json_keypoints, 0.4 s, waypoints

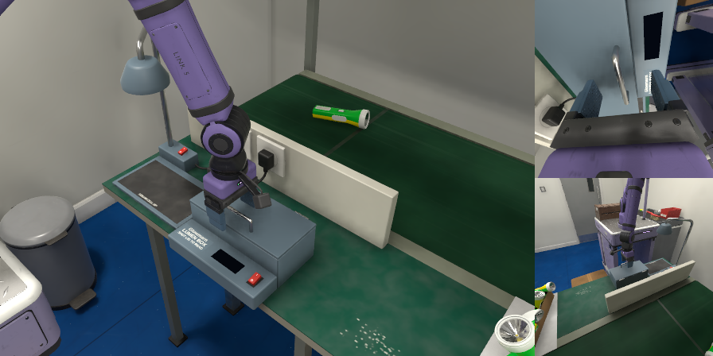R 710 -318 873, 2 -1 -100, -100 -1 -2, 77. Camera 230 -844 1529, 58 52 -63, 67 -75 -1
{"arm": {"points": [708.6, -317.2, 992.8, 758.9, -317.6, 873.6, 661.9, -318.2, 872.1]}}

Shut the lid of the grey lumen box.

{"arm": {"points": [709.3, -318.6, 999.4, 767.2, -318.1, 879.8, 653.2, -318.8, 878.9]}}
